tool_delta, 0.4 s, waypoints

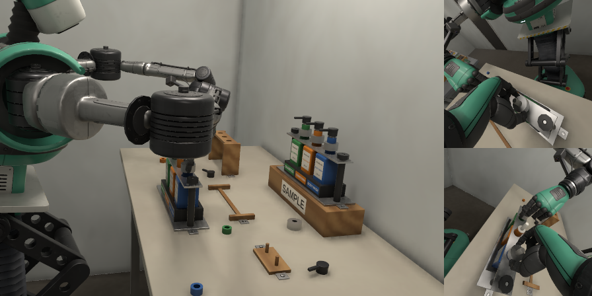R -66 345 1063, -12 99 -3, -18 1 98, 18, tips 15 24 124, 15 71 125, 6 44 63, -10 41 57, -22 41 52. L -107 344 1210, -12 99 3, 29 0 96, 18, tips 15 -24 124, 15 -71 126, 7 -44 64, -10 -41 57, -21 -40 52. Base. Camera 1293, 2 27 96, 100 -6 0

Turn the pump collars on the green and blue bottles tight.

R500499501490500581485t502514497i501485497m500500499r500500500l500501500 L500501501489501583486t501486497i502514497m500500499r500500500l500499499 B500500500
